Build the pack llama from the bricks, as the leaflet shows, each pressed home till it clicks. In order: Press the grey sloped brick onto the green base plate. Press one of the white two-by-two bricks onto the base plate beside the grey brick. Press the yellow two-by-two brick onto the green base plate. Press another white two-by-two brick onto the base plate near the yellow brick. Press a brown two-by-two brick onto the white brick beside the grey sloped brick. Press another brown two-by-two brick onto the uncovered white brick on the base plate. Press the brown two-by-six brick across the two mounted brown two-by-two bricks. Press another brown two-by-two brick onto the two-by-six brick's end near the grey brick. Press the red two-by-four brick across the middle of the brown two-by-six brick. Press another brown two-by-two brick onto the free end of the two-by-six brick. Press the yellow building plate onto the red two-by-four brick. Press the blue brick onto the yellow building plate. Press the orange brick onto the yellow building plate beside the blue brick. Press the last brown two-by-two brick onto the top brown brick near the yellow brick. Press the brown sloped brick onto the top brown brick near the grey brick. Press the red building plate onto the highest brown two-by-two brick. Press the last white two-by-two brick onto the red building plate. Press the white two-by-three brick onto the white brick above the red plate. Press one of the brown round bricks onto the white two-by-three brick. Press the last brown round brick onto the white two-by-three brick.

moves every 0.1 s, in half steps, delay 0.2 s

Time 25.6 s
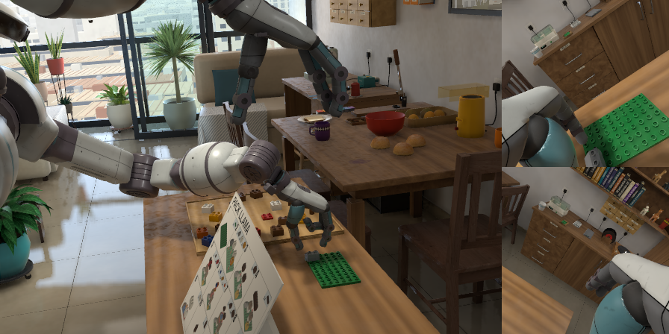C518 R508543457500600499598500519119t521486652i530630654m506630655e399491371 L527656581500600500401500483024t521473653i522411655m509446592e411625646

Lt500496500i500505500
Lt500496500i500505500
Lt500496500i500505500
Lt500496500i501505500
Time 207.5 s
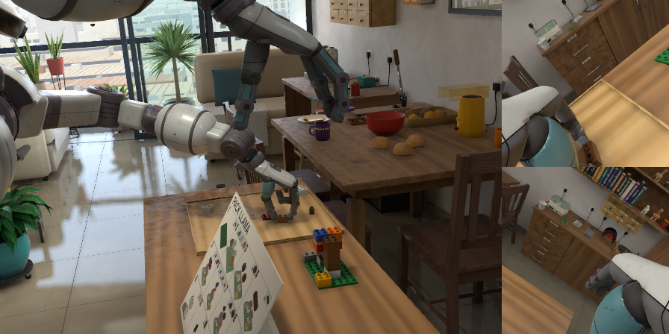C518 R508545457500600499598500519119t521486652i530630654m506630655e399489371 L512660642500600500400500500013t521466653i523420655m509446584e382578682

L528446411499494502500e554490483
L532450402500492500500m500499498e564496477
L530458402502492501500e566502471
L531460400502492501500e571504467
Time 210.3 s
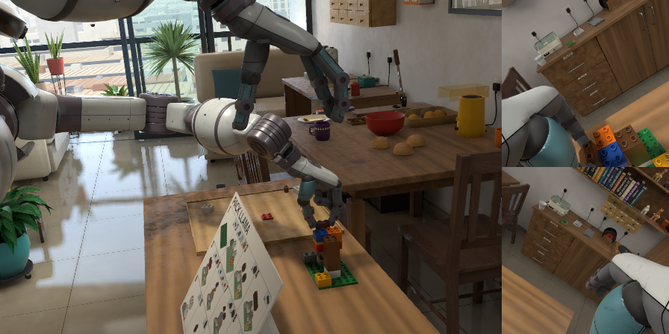C518 R508545457500600499598500519119t521486652i530630654m506630655e399490371 L533639575500600499402500481014t522466653i523420655m509444579e427581655

L501512498
L503512499
L503510497
L503510497
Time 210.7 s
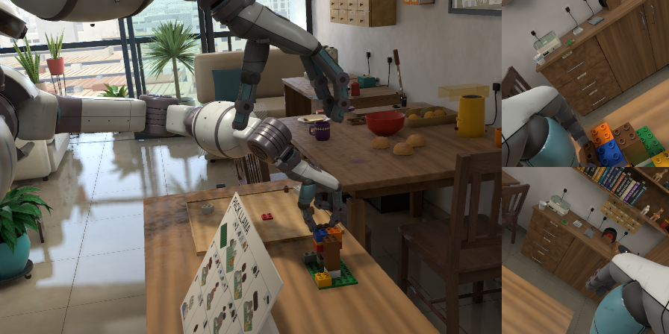C518 R508545457500600499598500519119t521486652i530630654m506630655e399490371 L533642575500600498402500481014t522466653i523420655m509444579e427583655

L503510499
L501510503
L499512502e497498501
L499514502
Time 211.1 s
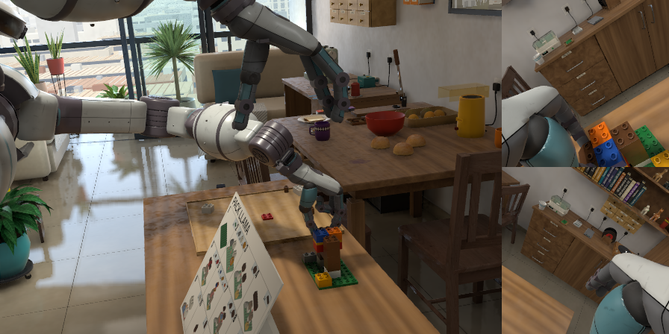C518 R508545457500600499598500519119t521486652i530630654m506630655e399490371 L534643574500600498402500481014t522466653i523420655m509444579e427584654

L499516502500500500500
L499520502
L499520502
L502502501
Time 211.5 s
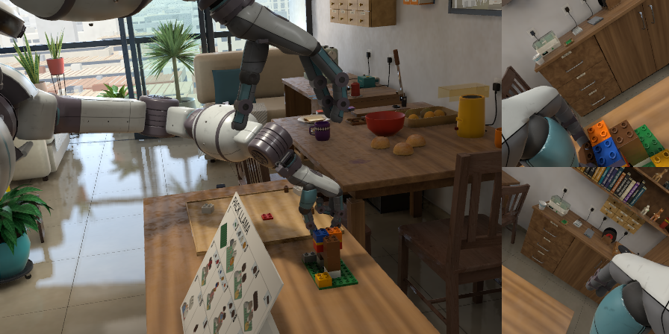C518 R508545457500600499598500519119t521486652i530630654m506630655e399489371 L534644574501600498402500481013t522465653i523420655m509444579e427583654

R504502502
hold
hold
hold
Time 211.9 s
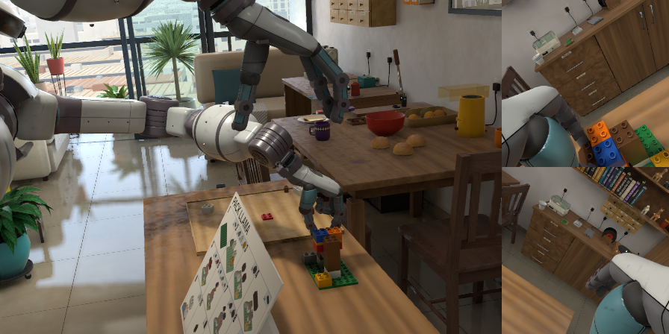C518 R508545457500600499598500519119t521486652i530630654m506630655e399489371 L534644574500600498402500481013t522466653i523420655m509444579e427584654

hold
L499502502t502489498i501511497
Lt500498500i500502500
L499500502t500501500i500499500
hold
Lt500501500i500499500
hold
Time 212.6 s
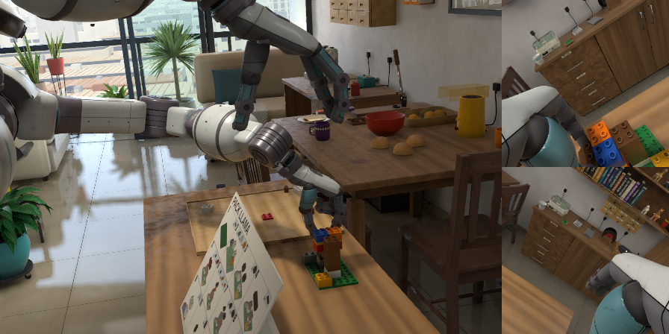C518 R508545457500600499598500519119t521486652i530630654m506630655e399489371 L534644574500600498402500481016t521467653i523418655m509444579e427584654

L502492501t500504500i500496500
L500482500t500507499i499493499m500501506
L500468500t500505500m500502509
L500464500502500501500t500502500i499497500m500502509
L500468500m500500507
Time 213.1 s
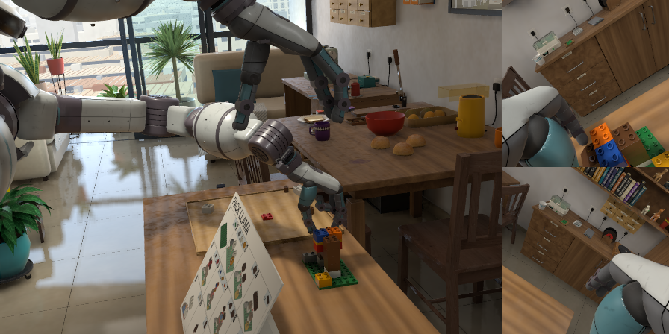C518 R508545458500600499598500519119t521486652i530630654m506630655e399489371 L534642574500600498402500481022t521471653i523414655m509445580e427583654

L499480497502500501500m500499505
Lm500500503
Lm500500502
L502500501
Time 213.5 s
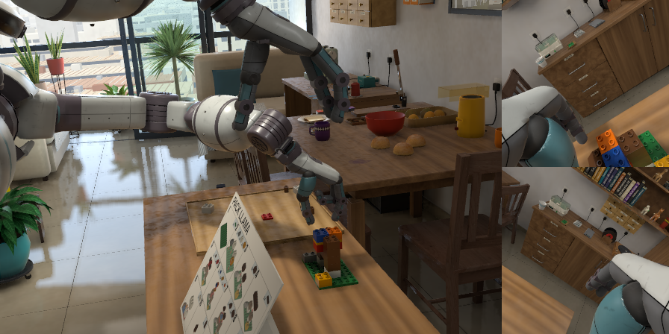C518 R508545457500600499598500519119t521486652i530630654m506630655e399489371 L534636574500600500402500481025t521473653i522410655m509446591e428580654

hold
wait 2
Lt500501500i500498500
Lt500510502i499488502
Lt500522502i499474501
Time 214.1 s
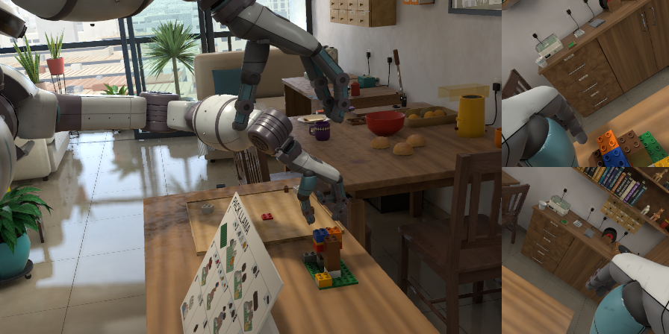C518 R508545457500600499598500519119t521486652i530630654m506630655e399489371 L534636574500600500402500481025t521473653i522410655m509446593e428580654

Lt500534499i500471499
Lt501527498i501474496
Lt500519497
hold
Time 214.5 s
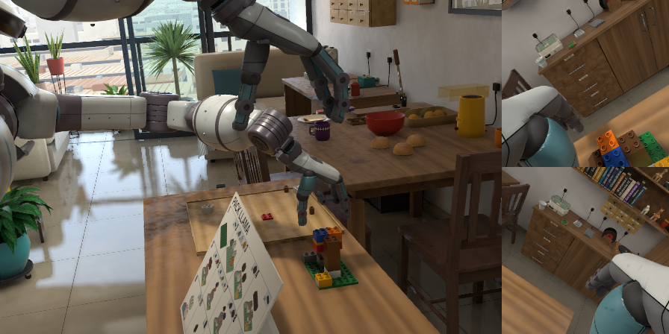C518 R508545457500600499598500519119t521486652i530630654m506630655e399489371 L534636574500600500402500481067t521501654i521382655m509446593e428580654

hold
hold
L499498502i499502501
L497492505t500497501i499510502
L495486511t500493502i499514502e493486510
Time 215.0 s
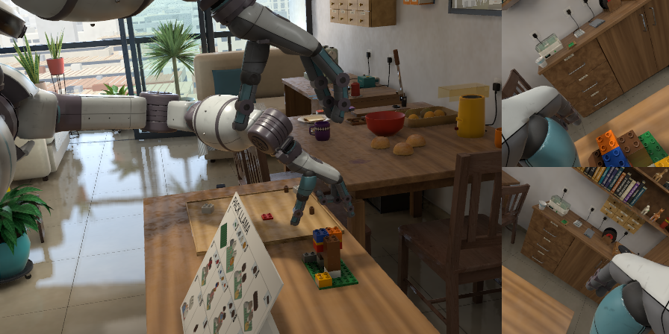C518 R508545457500600499598500519119t521486652i530630654m506630655e399489371 L534636574500600500402500481085t521513652i522371653m509446593e428580654

L488486525t500490501i500514501e483484518
L483488541t500489501i500511500e471488529
L476494557t500490500i500510500e458492538
L472500566500502500500t500491499i500510495e449494543
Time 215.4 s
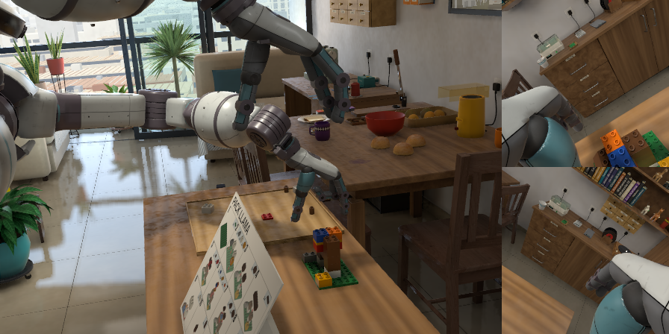C518 R508545457500600499598500519119t521486652i530630654m506630655e399489371 L533634576500600500402500481074t521509653i521383655m509446593e426578656

L470504574t500491499i501510489e441494546
L468510578t500491499i503509485e440496545
L467514582t500491495i503508485e436496543
L468516580t501490488i501504492e435496540
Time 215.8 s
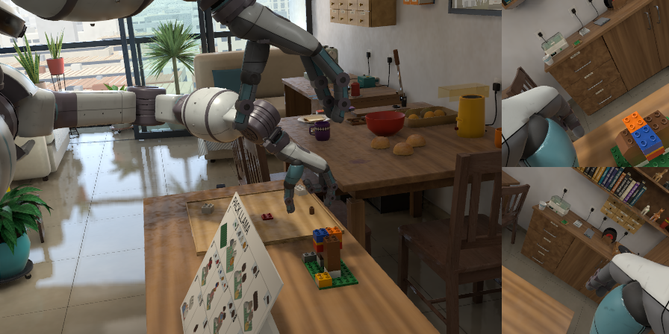C518 R508545458500600499598500519119t521486652i530630654m506630655e399489371 L528633590500600500402500482050t522494653i522400650m509446593e416577665

L468516578t502489482i501504496e437494537
L467520577500502500500t502491485
L468520580t501496492
L468524580t500497497
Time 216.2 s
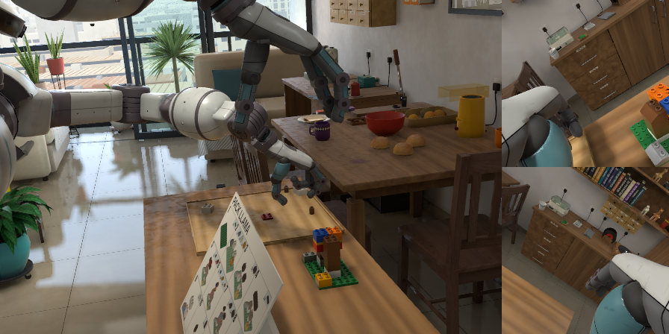C518 R508545457500600499598500519119t521486652i530630654m506630655e399489371 L521636607500600500402500482033t523480641i524408636m509446593e403576673

L468524578t500500502i500502499m500500499
L468524578t500501500i500500501m499500500e443492522
L468526578t500502501i500500501e443488522
L469528576500502500500t500497499i500503500m500500499e445490519
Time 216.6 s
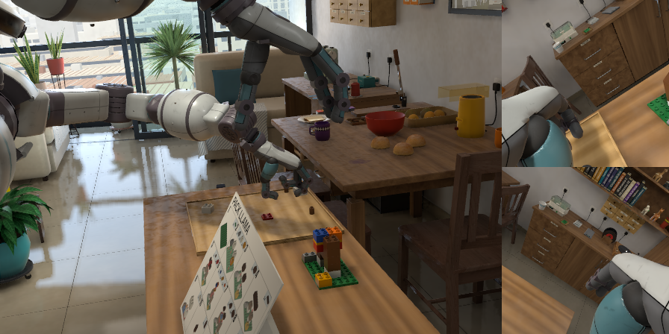C518 R508545457500600499598500519119t521486652i530630654m506630655e399489371 L514640621501600500401500483026t524475633i525410635m509446593e389576679

L468530573t500500499i500499500m500500501e449494516
L471530572i500500499e452494513
L472534564t500499500i500498500m500500501
L478530558
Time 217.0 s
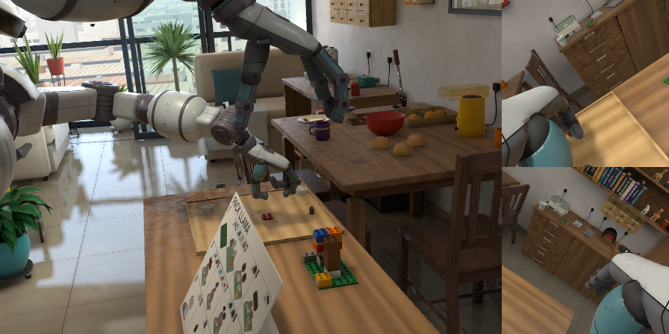C518 R508545457500600499598500519119t521486652i530630654m506630655e399489371 L507646639500600500401500484025t524474634i525412635m508446592e378574684

L482528544t500499500
L484526534
L490522522
L495516515
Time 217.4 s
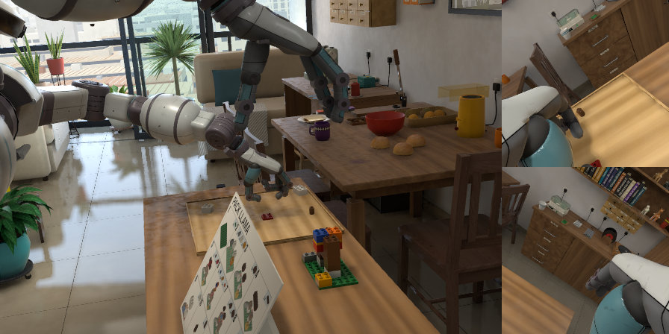C518 R508545458500600499598500519119t521486652i530630654m506630655e399489371 L502653651500600500401500484025t524474634i525410635m508446593e370573685

L497508505
hold
hold
L500500500
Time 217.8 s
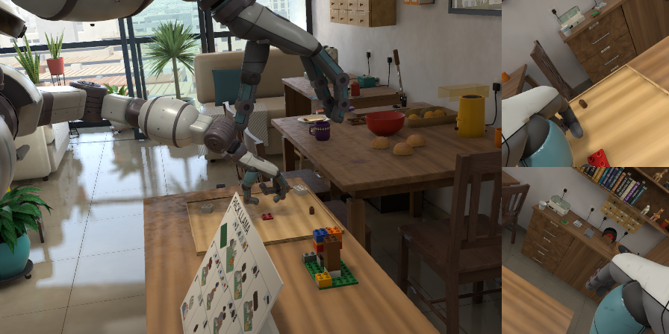C518 R508545458500600499598500519119t521486652i530630654m506630655e399489371 L500657655500600500401500484025t524474633i525410635m508446593e368574686

L500502500
L500512500
L500524500
L500542500
L500550500500502500500
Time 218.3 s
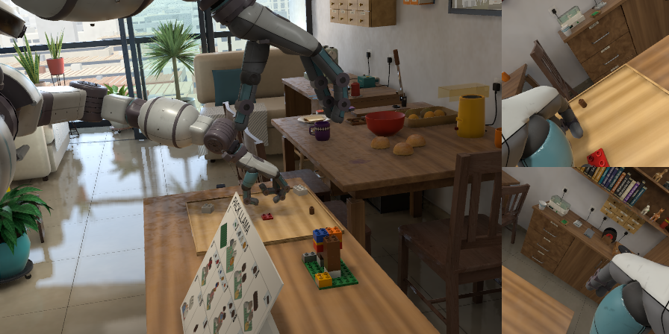C518 R508545457500600499598500519119t521486652i530630654m506630655e399489371 L500657655500600500401500484025t524474633i525410635m508446593e368574686

L500544500
L501530498e510504498
hold
L500504500
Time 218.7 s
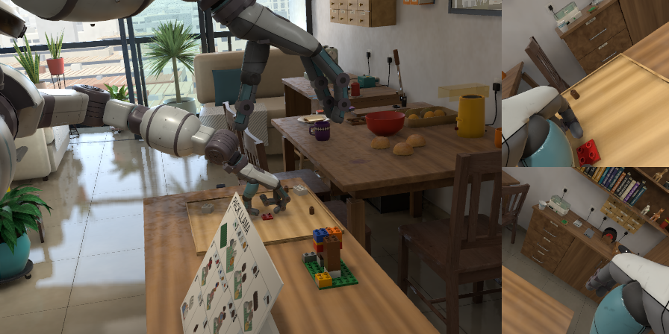C518 R508545457500600499598500519119t521486652i530630654m506630655e399489371 L500666655500600500401500485025t524474633i525410635m508446593e370577685

hold
hold
Lt500498500i500502500
L502498501t500495500i500505500
hold
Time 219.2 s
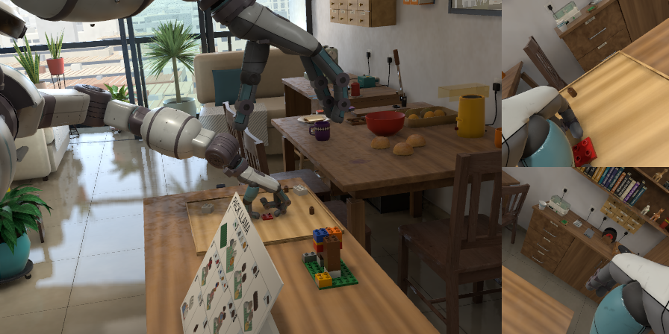C518 R508545457500600499598500519119t521486652i530630654m506630655e399489371 L500668654500600500401500485025t524474633i525410635m508446593e371577685

Lt500496500i500505500
Li500505500
Lt500498500i501505500
Lt500498500i501505500
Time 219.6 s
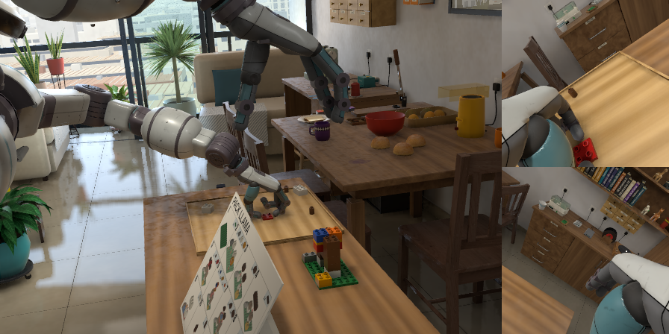C518 R508545457500600499598500519119t521486652i530630654m506630655e399489371 L501668655500600500401500485018t524469633i525415635m508446593e371577685

Lt500497500i501505500
Lt500497500i500502500
Lt500498499i500502499m500500499
Lt501495497i501505497m500500496
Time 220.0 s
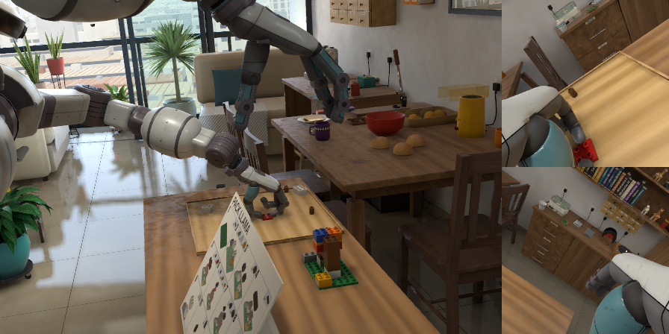C518 R508545457500600499598500519119t521486652i530630654m506630655e399489371 L501668655500600500401500485013t524467634i526421636m508446593e371577685

R500500500 Lt501493496i501508496
Lm500500496
Lt500492497i501510496m500500496
Lm500500496
Li502510496m500500496
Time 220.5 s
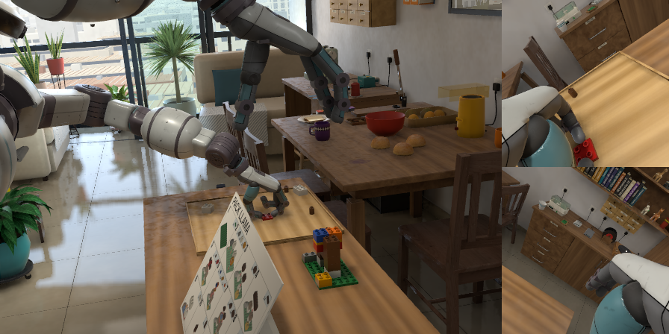C518 R508545457500600499598500519119t521486652i530630654m506630655e399489371 L501668655500600500401500485013t525466634i526420635m508446590e371577685

hold
L499500502m500500496
L500490500
L502476496m500500496
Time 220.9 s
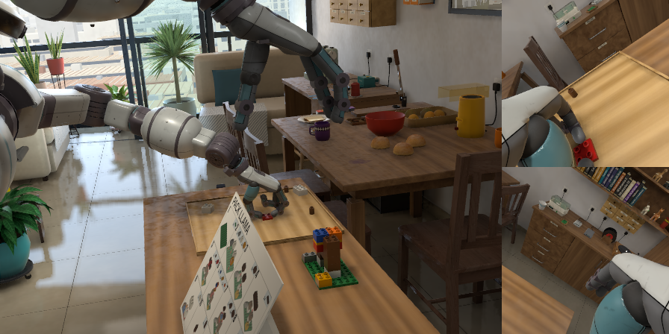C518 R508545457500600499598500519119t521486652i530630654m506630655e399489371 L501668655500600500401500485013t524466634i526420636m508446584e371577685

L507454481
L514440460m500499498
L524436434
L530444417
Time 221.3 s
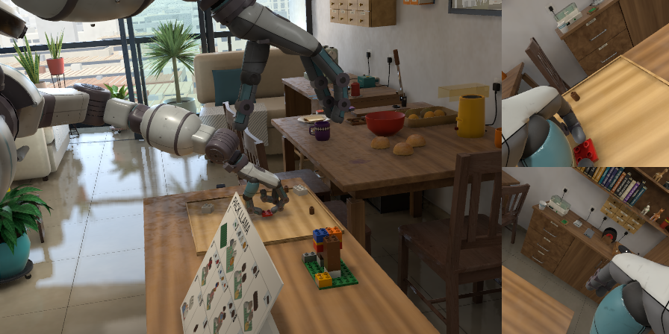C518 R508545458500600499598500519119t521486652i530630654m506630655e399489371 L501663653500600500401500485013t524466634i526421636m508446580e370576685

L534454408499500502500e555500486
L538458403e564500481
L536464402499502502500e567504478
L535468400e569508475
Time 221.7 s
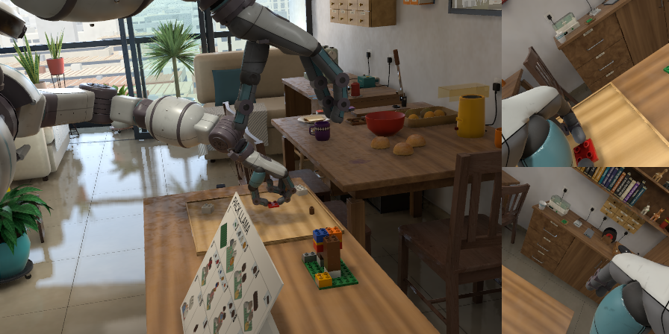C518 R508545457500600499598500519119t521486652i530630654m506630655e399489371 L507651637500600499401500485013t524466634i526421636m508445579e378576683

L535472400498502499500e571510471
L540470399e572508467
L538478399497500501500e577510463
L536480398e579508457
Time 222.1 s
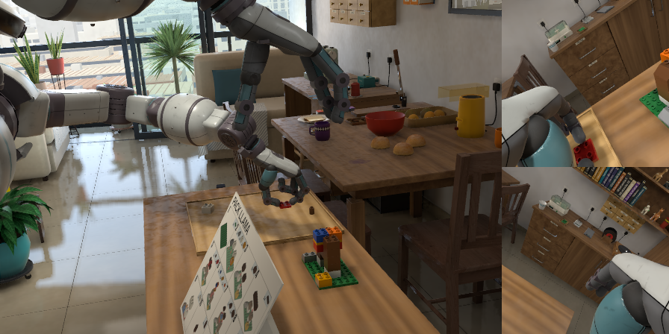C518 R508545457500600499598500519119t521486652i530630654m506630655e399489371 L514644617500600499401500486013t524466634i526421636m508445579e393577678

L536482398e576508454
L538482399498502499500e576508449
L537486396e576508445
L537490396e576510440
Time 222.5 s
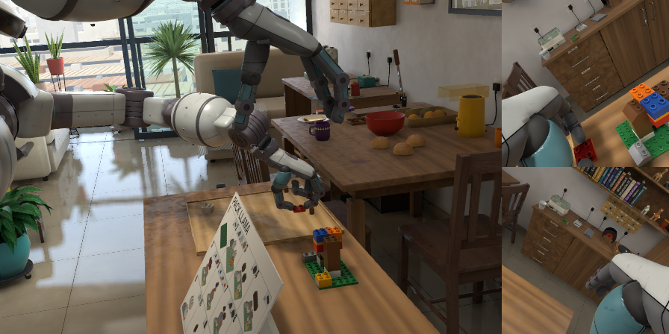C518 R508545457500600499598500519119t521486652i530630654m506630655e399489371 L522639595500600497401499486013t524466634i526421636m508445579e409579669

L538492399e573508437
L535498401e569510437
L531504415e557510443
L525510432e544512452
